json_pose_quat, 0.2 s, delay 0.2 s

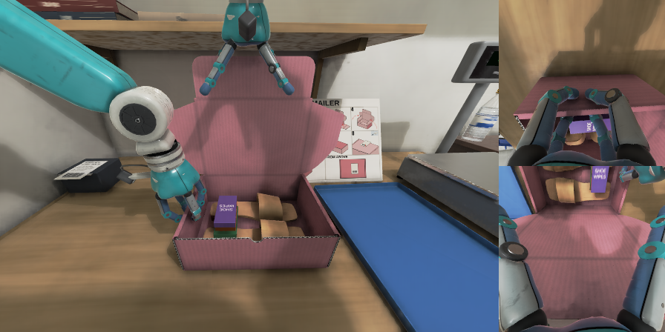R 556 -18 321, 31 -1 -95, 69 69 21, 126, tips 0 -103 101, 104 0 100, 0 104 100, -104 0 100. L 443 111 79, 8 -11 -99, 73 68 -2, 19, tips 0 16 123, 15 0 124, 0 -16 123, -15 0 124. Base. Head -3 29. Camera 168 -4 340, 88 -4 -48, -5 -100 0
{"right": {"position": [0.556, -0.018, 0.321], "rotation": [0.144, 0.388, 0.909, 0.056], "gripper": 0.126, "thumb": [0.000, -0.103, 0.101], "index": [0.104, 0.000, 0.100], "middle": [0.000, 0.104, 0.100], "ring": [-0.104, 0.000, 0.100]}, "left": {"position": [0.443, 0.111, 0.079], "rotation": [0.057, 0.397, 0.916, -0.035], "gripper": 0.019, "thumb": [0.000, 0.016, 0.123], "index": [0.015, 0.000, 0.124], "middle": [0.000, -0.016, 0.123], "ring": [-0.015, 0.000, 0.124]}, "base": [0.000, 0.000, 0.000], "head": [-0.049, 0.498]}

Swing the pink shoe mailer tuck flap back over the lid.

{"right": {"position": [0.557, -0.018, 0.321], "thumb": [0.000, -0.104, 0.099], "index": [0.105, 0.000, 0.099], "middle": [0.000, 0.105, 0.099], "ring": [-0.104, 0.000, 0.099]}, "left": {"gripper": 0.000, "thumb": [0.000, -0.008, 0.109], "index": [-0.017, 0.000, 0.100], "middle": [0.000, 0.015, 0.101], "ring": [0.019, 0.000, 0.100]}}
